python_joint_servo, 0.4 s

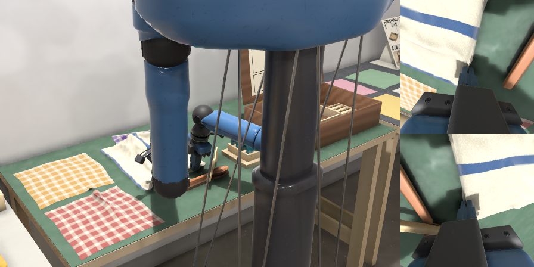R joints -21 -6 105 -5 -85 -69, 430 -102 820, 25 0 -97, 97 0 25, 2. L joints -28 -3 102 -7 -86 -62, 431 58 821, 25 0 -97, -97 0 -25, 3. Torso joints 727. Base. Camera -855 792 1678, 74 -53 -42, -59 -81 -1
right.servo_j([-0.367, -0.112, 1.831, -0.087, -1.486, -1.203])
right.gripper.move(0.002)
left.servo_j([-0.491, -0.058, 1.779, -0.120, -1.500, -1.085])
left.gripper.move(0.003)
torso.move(0.727)
base.move(0.000, 0.000, 0.000)

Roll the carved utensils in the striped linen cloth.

right.servo_j([-0.368, -0.117, 1.840, -0.087, -1.490, -1.202])
right.gripper.move(0.024)
left.servo_j([-0.496, -0.063, 1.787, -0.121, -1.504, -1.081])
left.gripper.move(0.024)
